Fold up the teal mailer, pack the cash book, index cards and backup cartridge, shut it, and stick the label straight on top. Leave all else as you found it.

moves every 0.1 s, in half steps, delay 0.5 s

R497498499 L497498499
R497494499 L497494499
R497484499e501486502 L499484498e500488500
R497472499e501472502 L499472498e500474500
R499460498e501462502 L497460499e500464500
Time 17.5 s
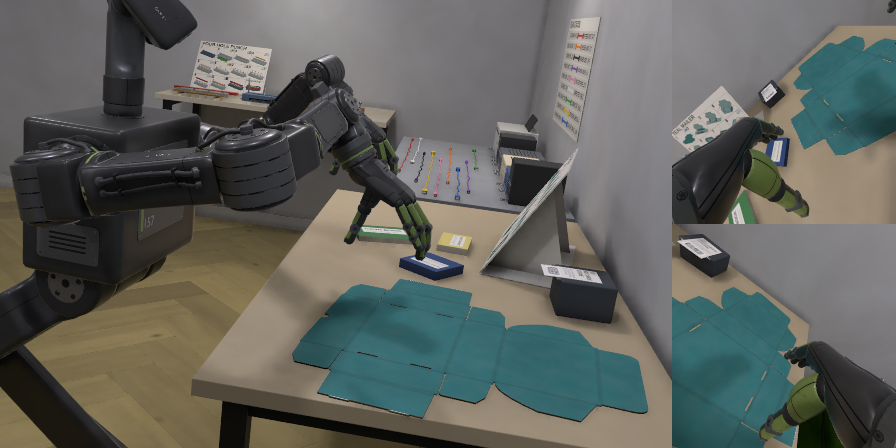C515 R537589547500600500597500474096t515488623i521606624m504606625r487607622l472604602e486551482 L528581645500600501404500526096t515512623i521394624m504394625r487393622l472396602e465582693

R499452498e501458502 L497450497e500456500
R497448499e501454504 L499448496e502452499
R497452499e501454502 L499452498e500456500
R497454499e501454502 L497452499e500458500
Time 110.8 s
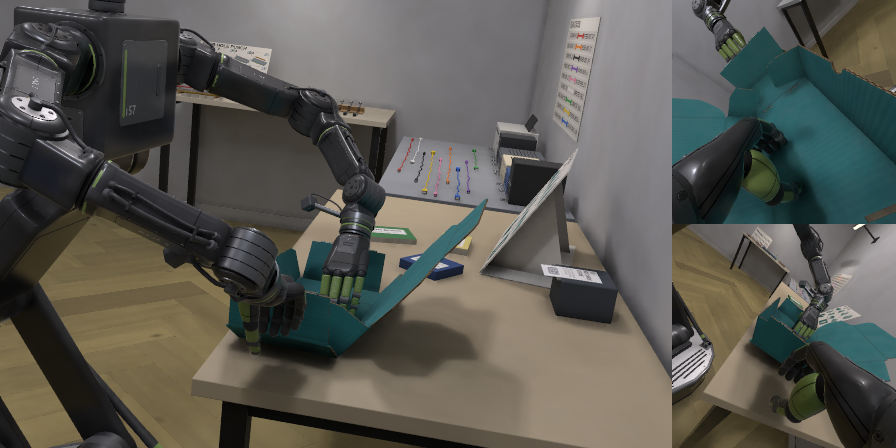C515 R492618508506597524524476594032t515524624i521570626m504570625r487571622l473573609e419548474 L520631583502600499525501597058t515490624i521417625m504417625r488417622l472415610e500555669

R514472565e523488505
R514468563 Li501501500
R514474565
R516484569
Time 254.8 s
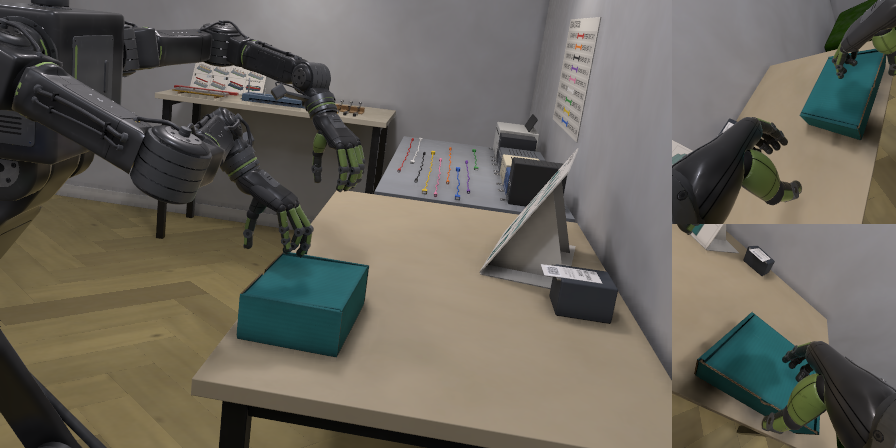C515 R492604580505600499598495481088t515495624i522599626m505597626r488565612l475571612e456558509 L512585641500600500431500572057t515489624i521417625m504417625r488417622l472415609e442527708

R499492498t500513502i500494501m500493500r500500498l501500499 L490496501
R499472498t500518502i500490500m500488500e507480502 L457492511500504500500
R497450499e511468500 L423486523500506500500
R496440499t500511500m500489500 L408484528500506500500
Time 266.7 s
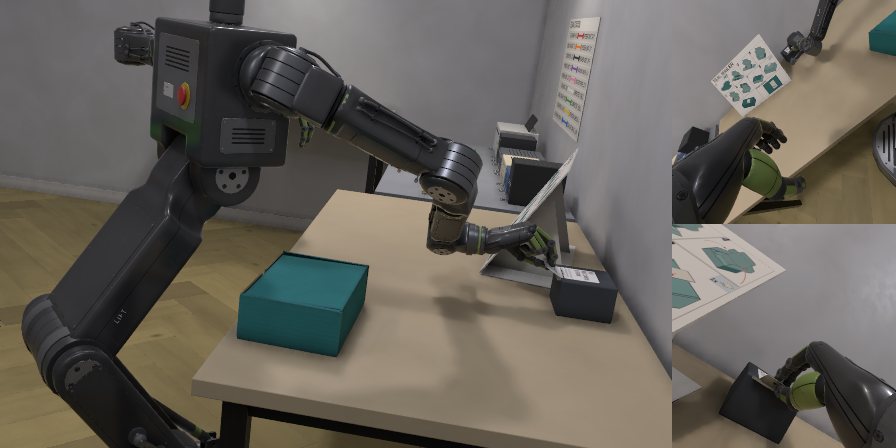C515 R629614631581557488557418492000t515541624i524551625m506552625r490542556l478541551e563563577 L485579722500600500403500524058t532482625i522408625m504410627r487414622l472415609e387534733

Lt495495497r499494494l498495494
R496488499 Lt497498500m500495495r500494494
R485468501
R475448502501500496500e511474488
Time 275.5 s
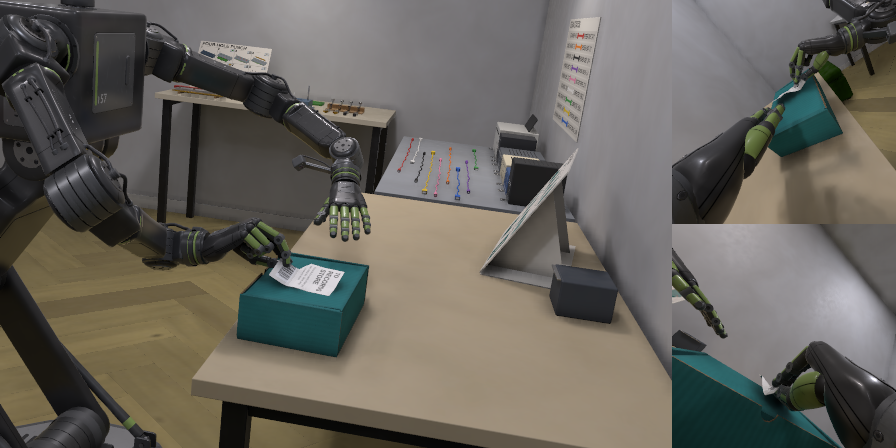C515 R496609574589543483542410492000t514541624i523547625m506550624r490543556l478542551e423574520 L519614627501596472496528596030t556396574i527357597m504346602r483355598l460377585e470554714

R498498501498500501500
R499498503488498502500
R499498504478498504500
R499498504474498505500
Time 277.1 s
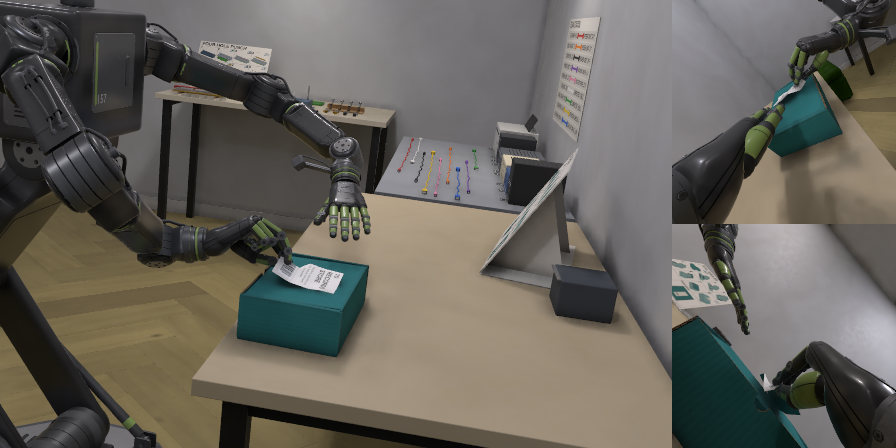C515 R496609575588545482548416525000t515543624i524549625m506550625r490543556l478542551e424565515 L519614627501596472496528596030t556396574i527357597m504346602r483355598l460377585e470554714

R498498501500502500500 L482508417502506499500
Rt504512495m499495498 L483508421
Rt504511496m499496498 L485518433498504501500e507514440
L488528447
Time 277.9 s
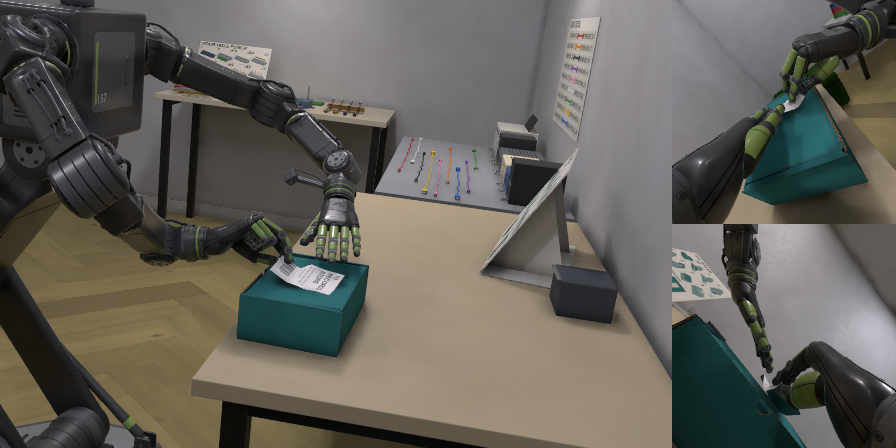C515 R496609575587543476548415522000t515543624i524550626m506550625r490543556l478542551e426568518 L514618599499596473502527596030t556396574i527357597m504346602r483355598l460377585e476556695

R498500501t505515494i497490496m500493497 Lr499501501
Rt505516493m499492496 Li500503504m499502502
L497502503r499501500
R498500501500496500500 L495500504503496501500i500504505
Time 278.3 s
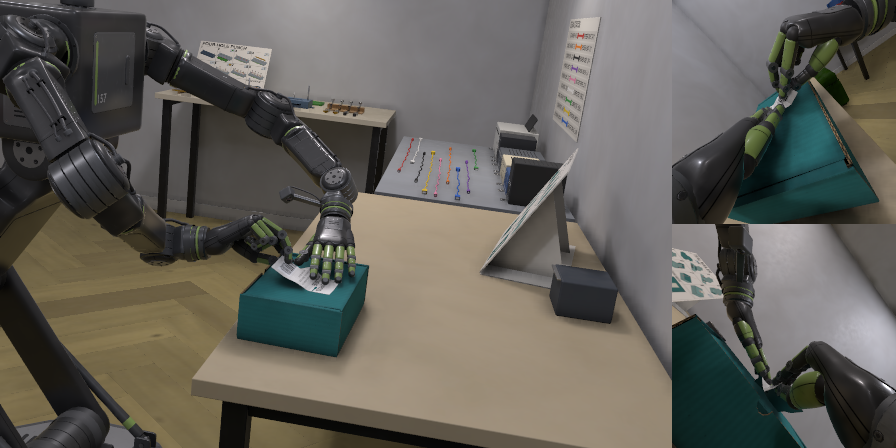C515 R496609575587543476548415522000t515543624i524549625m506551625r490543556l478542551e426568518 L513626594499596472503528596031t556396574i527355594m505345601r483354597l460377585e476561687

R498500501500494500500 L494500506503494501500m499502502
R497500499500492500500 L492500507504492499500r500501501
R497500499500492500500 L493500509504492499500m499502502r500500501
R498498501500492500500 L493502509503492501500i501503504
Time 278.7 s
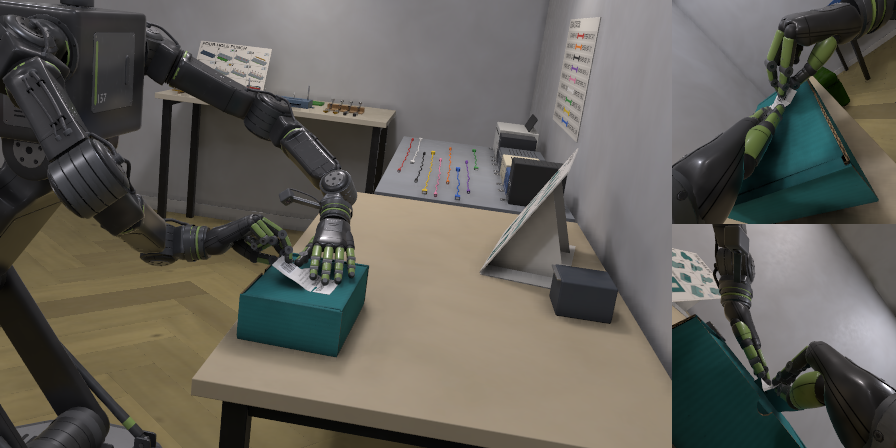C515 R496609575587543476548415522000t515543624i524549625m506551625r490543556l478542551e426568518 L513626593499596471503529596031t556396574i527355595m505346601r482354597l460377585e475562686

R500498500500492500500 L494502508503494501500m500502503
L496502506502496499500i501503503
Li501504504
L498502505
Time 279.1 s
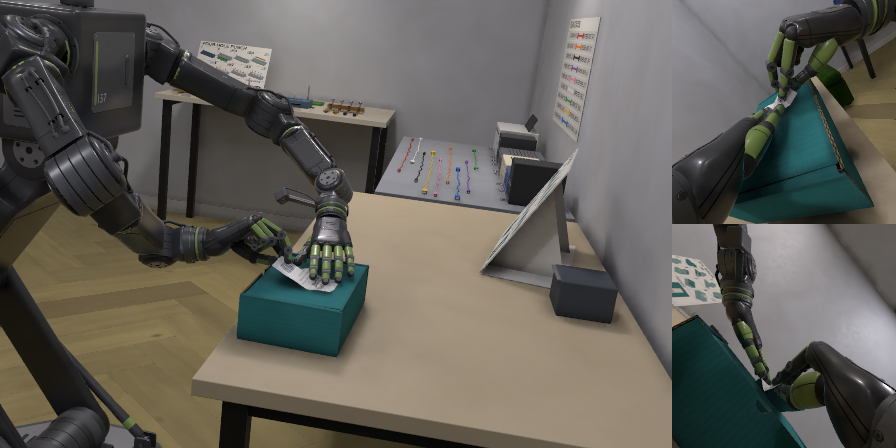C515 R496609575588543480547415525000t515543624i524549625m505550625r490543556l478542551e425567517 L512626594501596472499528596030t556396574i526355596m504346601r482356597l460377585e475561688

hold
L498500505i501504504m500502502
L498492505
L499482504
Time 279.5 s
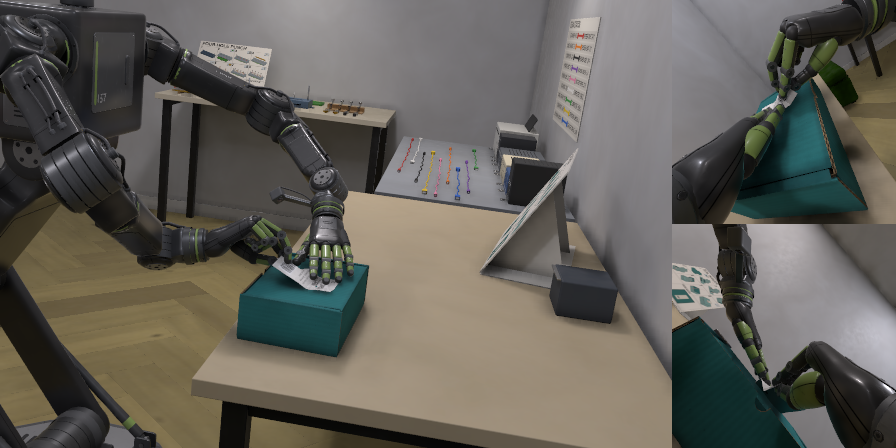C515 R496609575589543484546415527000t515543624i524549625m505550625r490543556l478542551e424565515 L511626595502596472495528596030t556396574i527356596m504346602r482355598l460377585e475560691

L499476504i501503503
L499474503i501501501m500499499
L498482501i500498498m500498498
Li499497497
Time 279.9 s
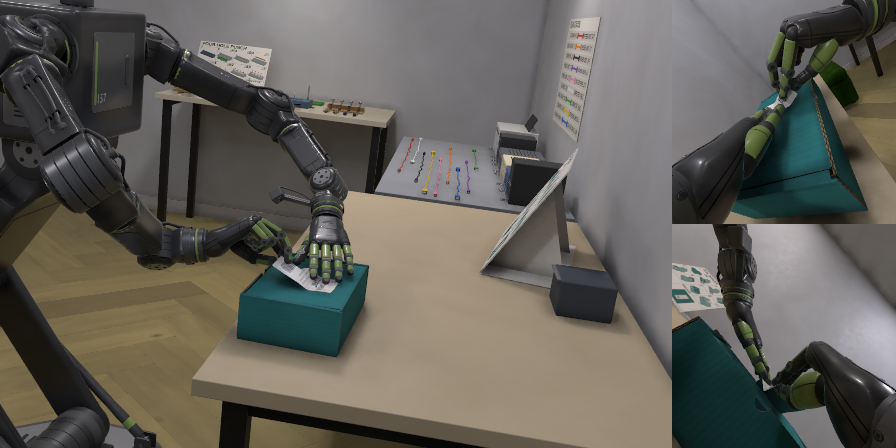C515 R496609575589543484546415527000t515543624i524549625m505550625r490543556l478542551e424565515 L511625595502596472494528596029t556396574i526357597m504347603r482355598l460377585e475560691

L498496501i499497497
hold
hold
hold
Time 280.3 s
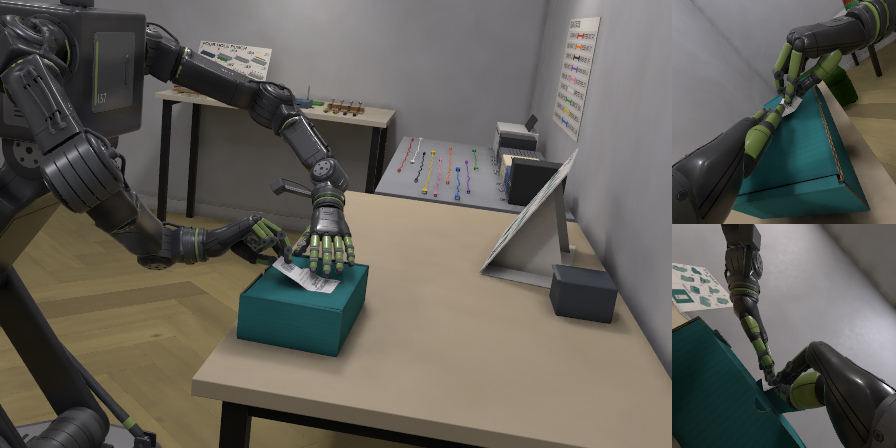C515 R496609575589543484546415527000t515543624i524549625m505550625r490543556l478542551e424565515 L511621595502596473495527596027t556396574i528360600m504348603r482355598l460377585e476557692

L502506499500504500500
L505516496500508500500
L504522494500510500500
L505522496500512500500
Rt504516494i496490496 L505520496500512500500
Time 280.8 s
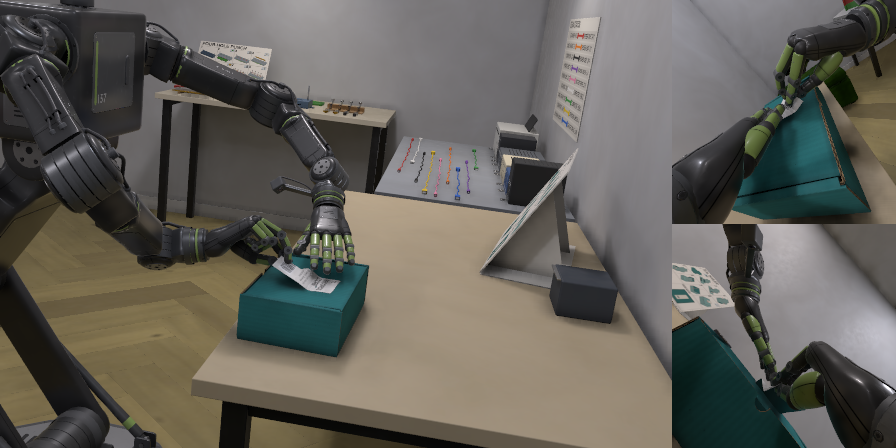C515 R496609575589543484546415527000t515543624i524549625m505550625r490543556l478542551e424565515 L511621595502596473495527596030t556396574i527357597m504346602r482355598l460377585e477556692

L503518497500510500500
L499516498m500501500r500499499
Li501503503m500502502r501501501
hold
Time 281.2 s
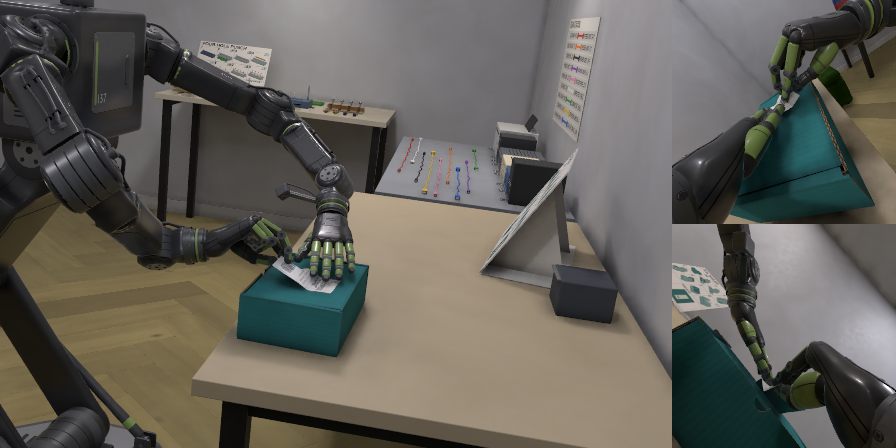C515 R496609575589543484546415527000t515543624i524549625m505550625r490543556l478542551e424565515 L512624594500596473501527596030t556396574i527357597m504346602r482355598l460377585e476560689

Lm500502503
Rt504512495i499492497m501495497 Li502503504m500503504
Rt501504499i500497499m500498499 Lm500504504r501503503
R500498500t500499500i500501500m500501500 Li502503505m500504505
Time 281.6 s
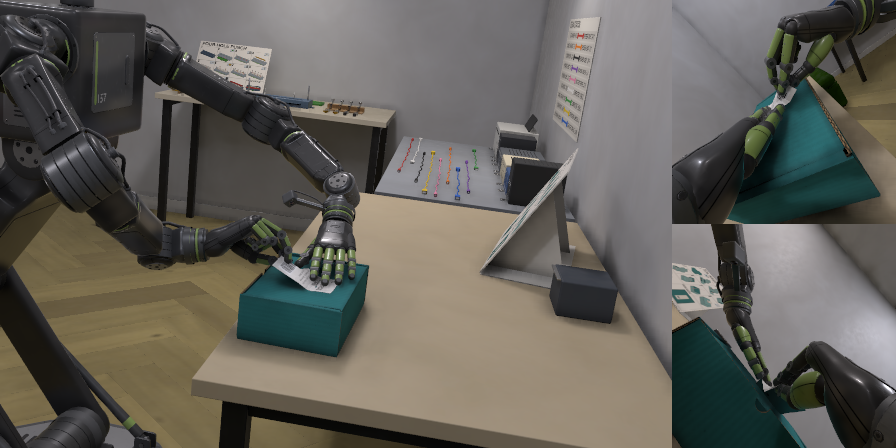C515 R496609575589543484546415527000t514542624i522549625m505550625r490543556l478542551e424565515 L514627593498596471506529595032t556396574i526354593m505344599r482353595l460377585e474564685

R502496499t500497500i499504501m499503500 Li502505506m499504505r501503503
Rt500495500i500506501m499505500 Li502505507m499504505r501503503
Rt501485500i501517499m500514500r500498504l501498503 Li502504505m499505505
R502496499t501484500i501520499r500499504l500499503 Li501504505r501503504
R500496500t500482500i501516499m501509501r500498507l500499504 Lm499505505r501502503
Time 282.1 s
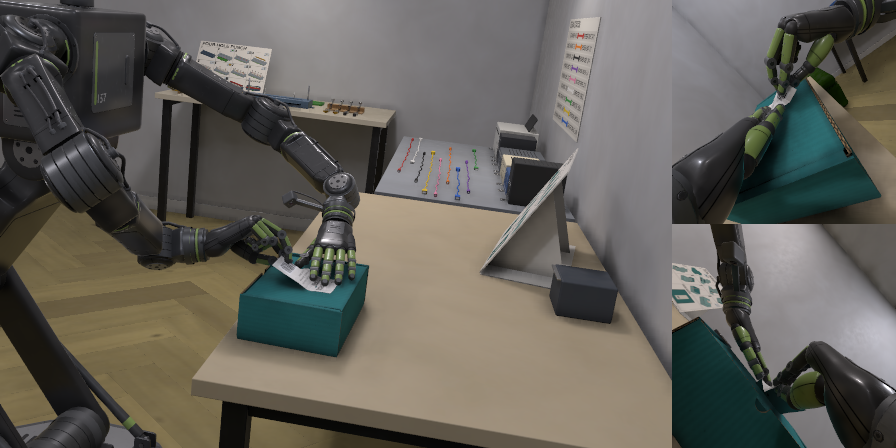C515 R496609575589543484546415527000t514542624i523549625m506551625r490543556l478542551e424565515 L514627593498595470506530595032t556396574i526354594m505345600r482354596l460377585e474565685

R498496501t501488500i501505500l500499502 Li500504504m499505506r500502503
R490496501i501498500r500500504l501498504 Li500504504
R481496500501500502500t498497500m501500500r500500502 Li500503503
R475494502501500504500t497500500i500498500r500500502l501499504 Li500504503m499506506
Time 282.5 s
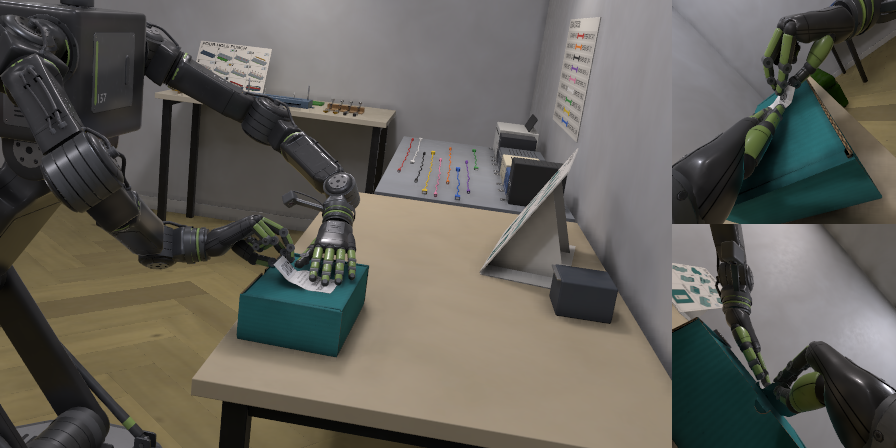C515 R497609575589543484546415527002t515538624i522554627m505557625r490542556l478542551e424565515 L514626593498595470506530595031t556396574i527355596m505345600r482355596l460377585e474565685

R475494502501500504500t498506500r500500502l501500502e496496495 Lm499506506r500503503
R477496502t500508500r500500502e499496496 Li499504503m499506506
R480496503501500502500t500508501 Le506490492
R488498502 Li499502503m500506507r501502502
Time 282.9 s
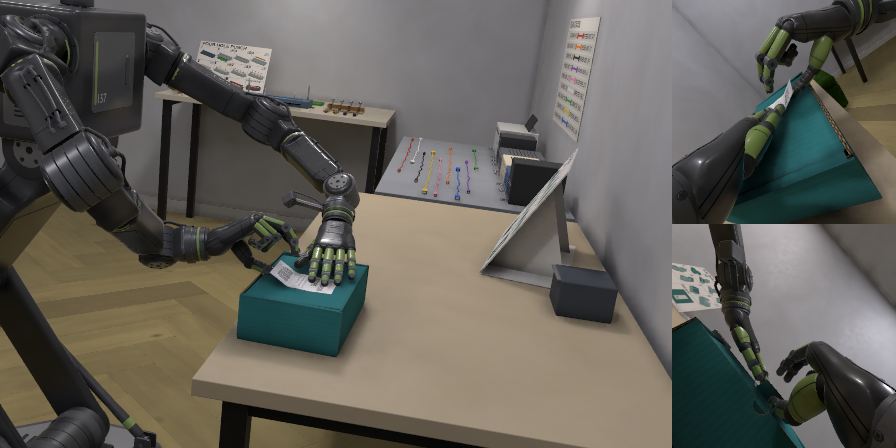C515 R496608575589543484546415527032t518520624i523567626m506566626r490541563l478540556e424565515 L514627593498595470506530595030t556396574i528357597m504346601r482355597l460377585e474565685

Rt500502500
hold
Li499503504
Li499503503
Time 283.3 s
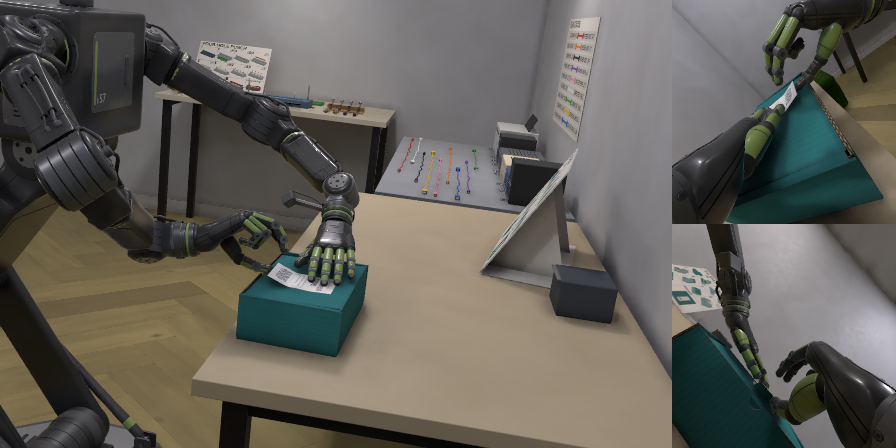C515 R491608575588545484548416526027t515524624i524565626m507566626r490541566l479539559e423564513 L513626593499595470506530595029t556396574i528358597m504346601r482356598l460377585e474565685

Li499502503m499506507
R499498503
Li499502502
R499498503 Li499504504
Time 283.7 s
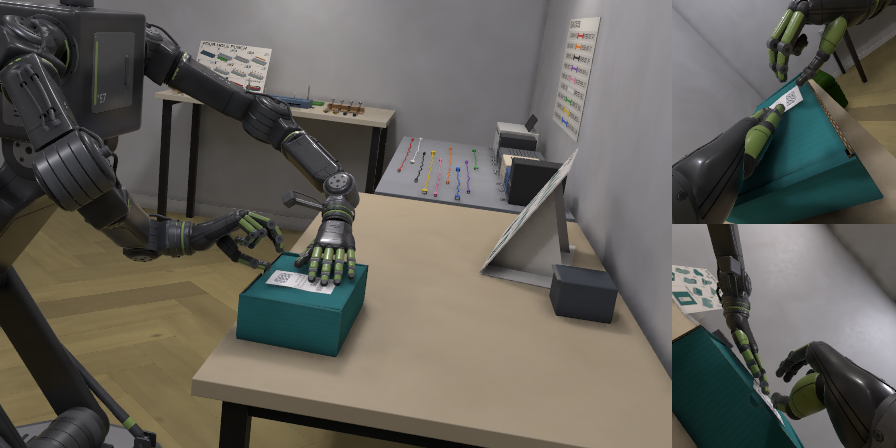C515 R490608575588546484548416525022t515528624i523565626m507566626r490541566l479539559e422564513 L514626593498595470507530595029t556396574i527357598m504346602r482356598l460377585e475564684

Lr500501502
Li499502502m499507507
Li499501501
R489496500507502502500 Lm499506506
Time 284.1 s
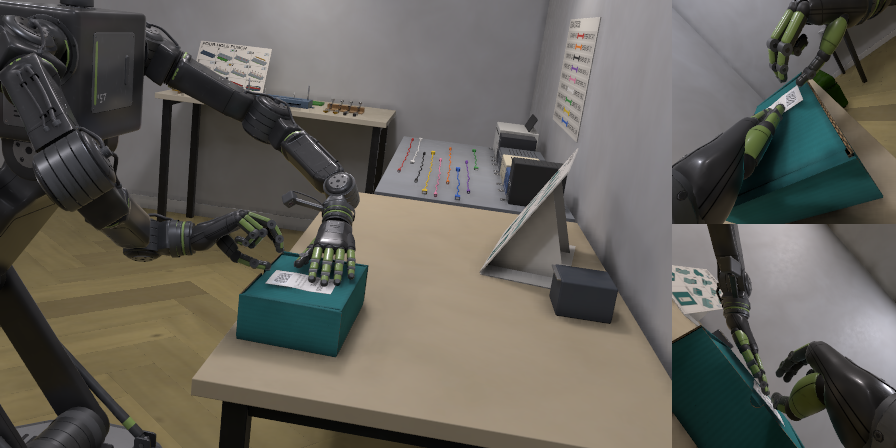C515 R490608576588546484548416526022t515528624i523565626m507566626r490541566l479539559e422565513 L514626593498595470507530595030t556396574i527357598m504346602r482356598l460377585e475564685

R471492497518504504500 Lr501502502
R458490496527506503500 L492508501506492500500
R454490495529508503500 L484506497509476501500i499501501
R454496482527508503500 L476506493507466502500m499506506r500501500
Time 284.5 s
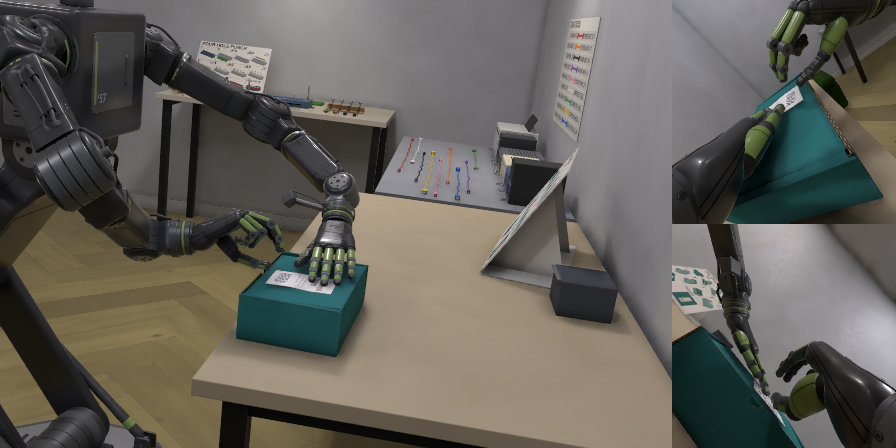C515 R490608576588546484548416525022t515528624i523565626m507566626r490541566l479539559e422565513 L514626593498595470507530595029t556396574i527357598m504346602r482355598l460377585e475564685

R453506463525508504500e462496477 L473506490506462500500
R461514448518506502500e461488473 L472504487505466502500m498506506
R471518442508504499500e461484473 L473502488503470503500r499501502
R479522442502504499500e462486477 L476504493503472503500i501500500r500499500e525374408
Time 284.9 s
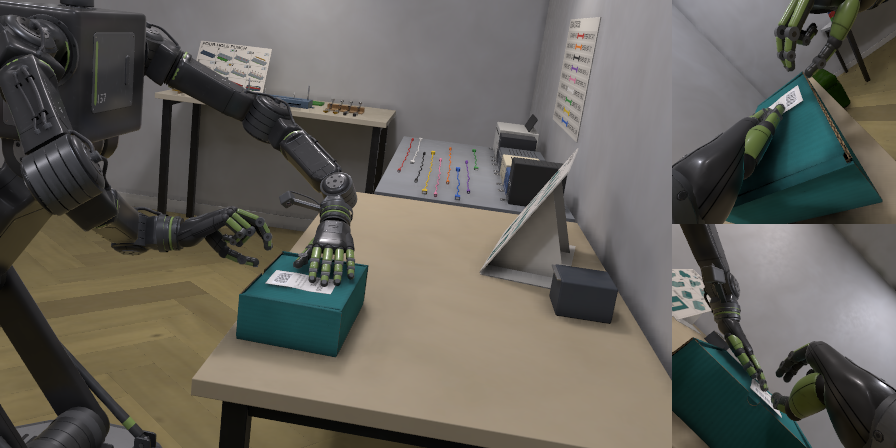C515 R483606575586550489551415511022t515528624i523565626m507566626r490541566l479539559e419566512 L513626592500595470502530595030t556396574i526357597m505346602r483355598l460377585e475564686

R486514460e478488485 L474502505507480502500i501499499m500506506e507406423
R493504486e495496498 L462502513507486502500e499442449
Re499498498 L452504515504490501500e497462467
L450504514504494501500m502506506e498478475
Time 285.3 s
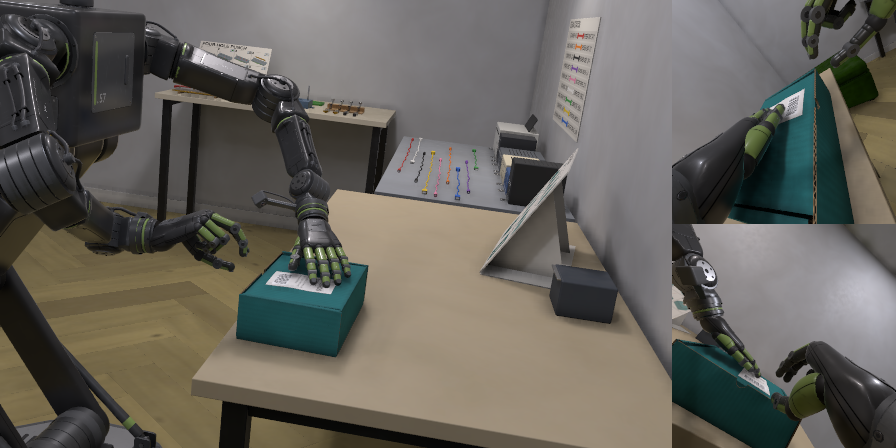C515 R474608567584553493553415495022t515528624i523565626m507566626r490541566l479539559e411566507 L507626590507596471477530593029t556396574i526358598m504347602r482356598l460377585e478552688

L449504512505494502500e498484482
L448502510503494503500e499490490
L446502510503492501500m503504505e499496492
L449502512503492501500m503504505e499504498
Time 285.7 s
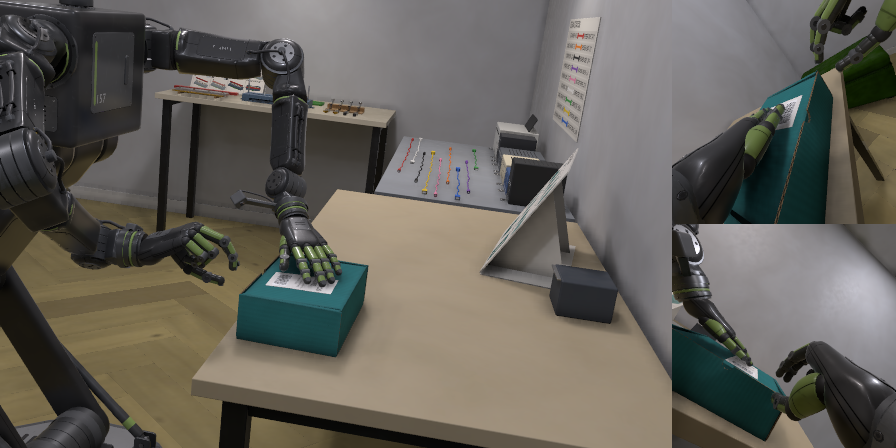C515 R472611559584553492553415494022t515528624i523565626m507566626r490541566l479539559e406563504 L501626590511596473464529589029t556396574i526357597m502348603r483355598l460377585e481532674

L449502512503494503500m503504505e498500488
L449504512503494503500e496488470
L465500508503496501500m502505505e496484470
L485504505m502504504e498498488
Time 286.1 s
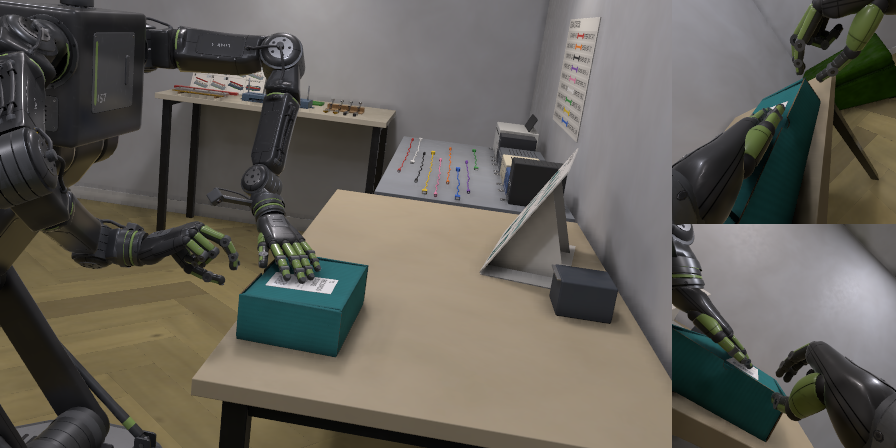C515 R472611560584553492553415494022t515528624i523565626m507566626r490541566l479539559e406563504 L491626591512596474460529587029t556396574i526357597m503348603r483355598l460377585e481529671

Lm502503503e499502498
hold
hold
hold
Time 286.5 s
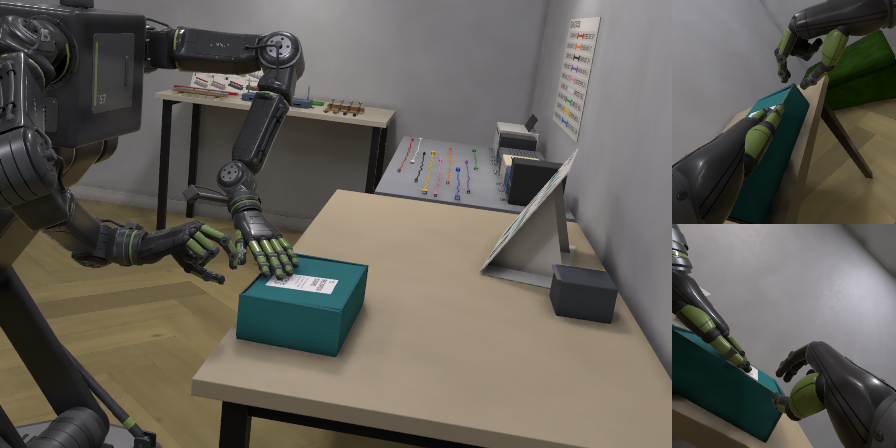C515 R472611560584553492553415494022t515528624i523565626m507566626r490541566l479539559e406563503 L481627593513596475455528585029t556396574i527357597m504348603r483355598l460377585e481528669

L497504492501502502500m501504504e498496482
L498506482e494500472
L505508477e495502474
L511508477501500502500m500503504r500499499e495500474
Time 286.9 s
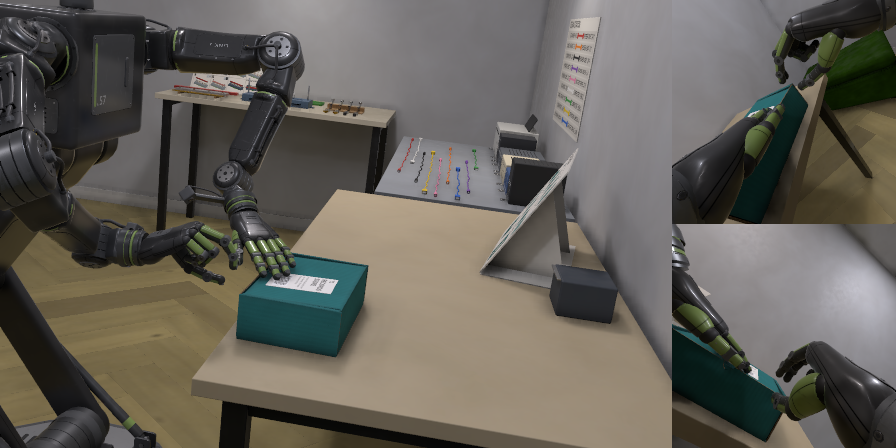C515 R472611560584553492553415494022t515528624i523565626m507566626r490541566l479539559e405564503 L481627593514596475455528585029t556396574i527357597m505347602r483355598l460377585e480528668

L528502482r500500499
L540504488505498502500r500501500
L548500492m498504505r500499499
L549500495m497504505r500501502
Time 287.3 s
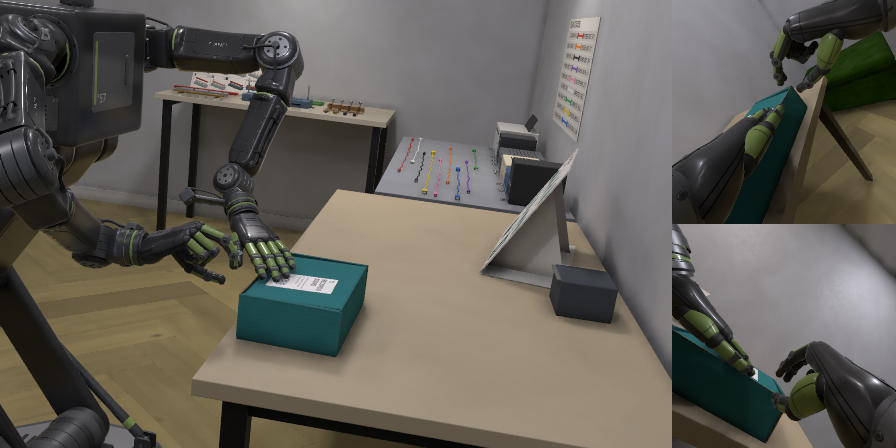C515 R472612560584553492553415494022t515528624i523565626m507566626r490541566l479539559e406563504 L481628590513596474456529585030t556396574i527357597m505346601r482354597l460377585e480528665

L549500495m497504504e502508512
L548500498m496504505r500501501e503510514
L542502511r500502502e503508516
L539502527i500501501m496505506r499502502e504502524
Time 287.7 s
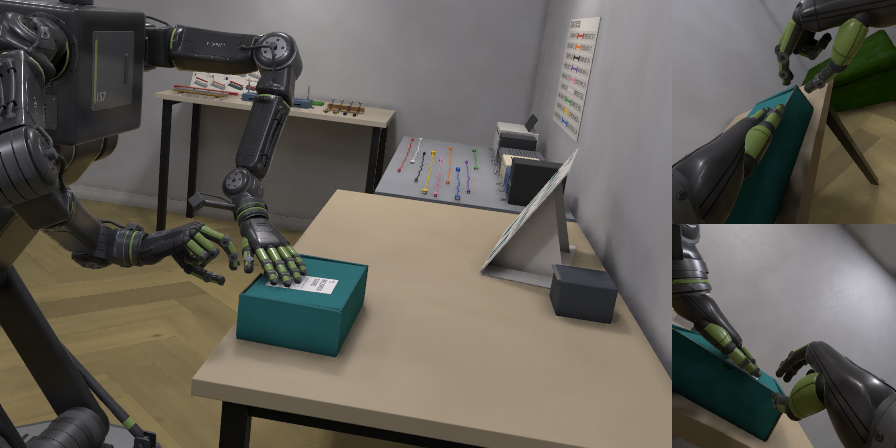C515 R472611560584553492553415494022t515528624i523565626m507566626r490541566l479539559e406563504 L488628585514596474456529585031t556396574i527356596m507345600r483354596l460377585e479529662

L525504540m497506506e505502532
L512504551m497507507r499501501e505498538
L491504548503498503500m498505505e503496533
L471504538m499507506r499502501e502498523
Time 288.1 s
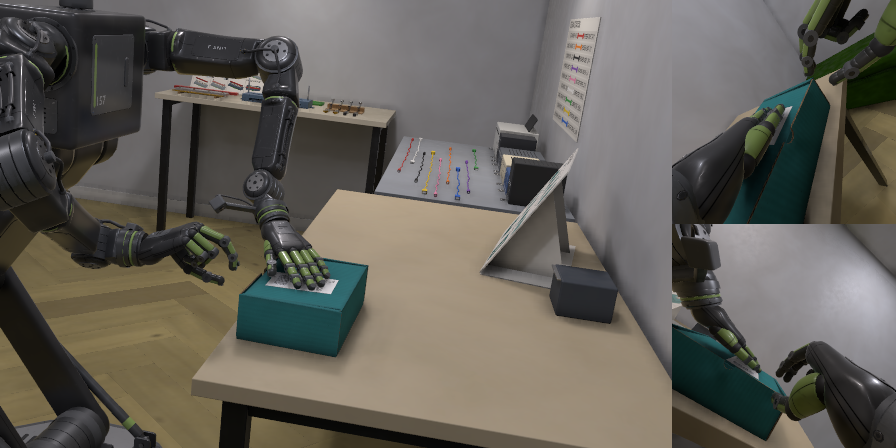C515 R472611560584553492553415494022t515528624i523565626m507566626r490541566l479539559e405564503 L498627584514596474456529585031t556396574i527356596m505345600r483354596l460377585e480531664

L456504526m500507507e501500521
L450504520e502506516
L447506517m502508507e501508515
L446506515r501500500e501504508
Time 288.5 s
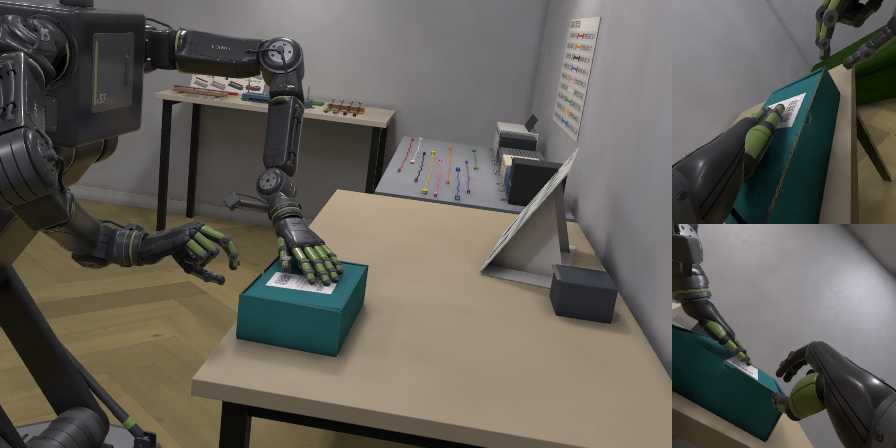C515 R472611560584553492553415494022t515528624i523565626m507566626r490541566l479539559e406563504 L502627591514596474456529585030t556396574i527356597m503346601r482355597l460377585e481531671

L446506515m503508508r501499500
L448506516m504507508
L466504512r500500501
Lm504507508
